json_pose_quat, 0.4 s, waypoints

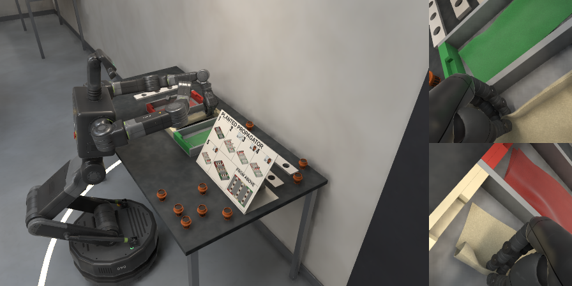R 512 90 54, 15 -32 -94, -15 93 -34, 0, tips 15 33 125, 24 45 124, 5 47 126, -10 43 56, -22 42 51. L 659 113 54, -4 20 -98, -19 96 21, 0, tips 18 -46 124, 24 -62 125, 6 -55 125, -10 -43 56, -22 -42 51. Base. Camera 23 -1590 1157, 30 75 -59, 93 -37 1
{"right": {"position": [0.512, 0.090, 0.054], "rotation": [0.060, -0.088, 0.980, -0.169], "gripper": 0.000, "thumb": [0.015, 0.033, 0.125], "index": [0.024, 0.045, 0.124], "middle": [0.005, 0.047, 0.126], "ring": [-0.010, 0.043, 0.056], "little": [-0.022, 0.042, 0.051]}, "left": {"position": [0.659, 0.113, 0.054], "rotation": [0.009, 0.097, -0.990, -0.104], "gripper": 0.000, "thumb": [0.018, -0.046, 0.124], "index": [0.024, -0.062, 0.125], "middle": [0.006, -0.055, 0.125], "ring": [-0.010, -0.043, 0.056], "little": [-0.022, -0.042, 0.051]}, "base": [0.000, 0.000, 0.000]}

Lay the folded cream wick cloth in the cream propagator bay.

{"right": {"position": [0.512, 0.086, 0.051], "thumb": [0.016, 0.047, 0.120], "index": [0.022, 0.041, 0.123], "middle": [0.005, 0.041, 0.122], "little": [-0.021, 0.042, 0.051]}, "left": {"position": [0.660, 0.110, 0.053], "rotation": [0.009, 0.097, -0.991, -0.090], "thumb": [0.016, -0.056, 0.120], "index": [0.023, -0.058, 0.124], "middle": [0.005, -0.049, 0.123]}}
